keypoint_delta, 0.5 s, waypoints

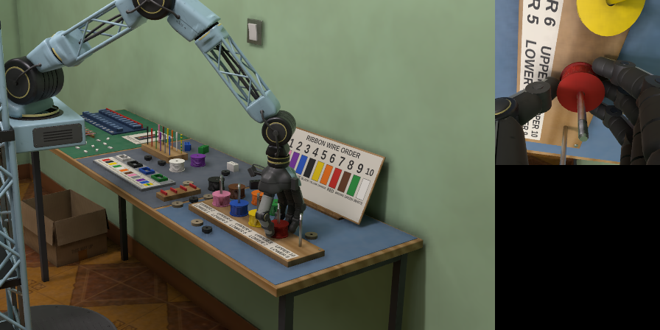R 91 774 1862, 1 100 2, 68 -2 73, 47, tips 0 -32 176, 30 26 177, 0 37 179, -30 26 177. Base. Camera 821, 0 31 95, 100 -1 0

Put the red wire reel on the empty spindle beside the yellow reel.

R500500500497500496503499503t500498500i500502500m500502500r500502500
